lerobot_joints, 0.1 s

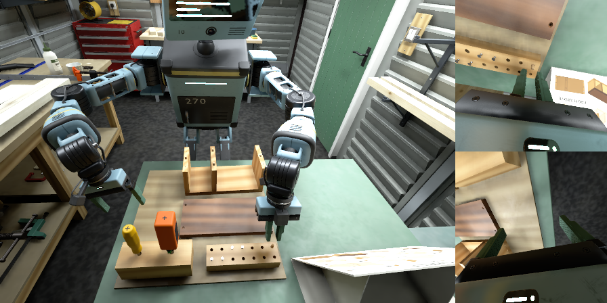R joints 115 41 -88 74 -79 81 31, 610 -254 906, 0 27 -96, 0 -96 -27, 110. L joints 119 17 -101 48 -90 70 -148, 727 192 893, 26 -1 -97, 1 100 -1, 19. Torso joints 394. Base. Camera 1045 13 1461, -78 8 -63, 7 100 4
{"right_j1.pos": 114.6, "right_j2.pos": 41.4, "right_j3.pos": -87.9, "right_j4.pos": 74.1, "right_j5.pos": -79.2, "right_j6.pos": 81.1, "right_j7.pos": 31.2, "right_grip.pos": 100, "left_j1.pos": 119.1, "left_j2.pos": 16.9, "left_j3.pos": -100.9, "left_j4.pos": 47.6, "left_j5.pos": -89.6, "left_j6.pos": 69.8, "left_j7.pos": -148.4, "left_grip.pos": 17, "t1.pos": 394.0, "forward.pos": 0.0, "left.pos": 0.0, "turn_left.pos": 0.0}

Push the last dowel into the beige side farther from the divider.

{"right_j1.pos": 114.6, "right_j2.pos": 41.4, "right_j3.pos": -87.8, "right_j4.pos": 74.1, "right_j5.pos": -79.2, "right_j6.pos": 81.1, "right_j7.pos": 31.2, "right_grip.pos": 100, "left_j1.pos": 117.6, "left_j2.pos": 15.5, "left_j3.pos": -100.6, "left_j4.pos": 43.5, "left_j5.pos": -89.7, "left_j6.pos": 67.9, "left_j7.pos": -150.8, "left_grip.pos": 17, "t1.pos": 394.0, "forward.pos": -0.1, "left.pos": 0.1, "turn_left.pos": 0.0}
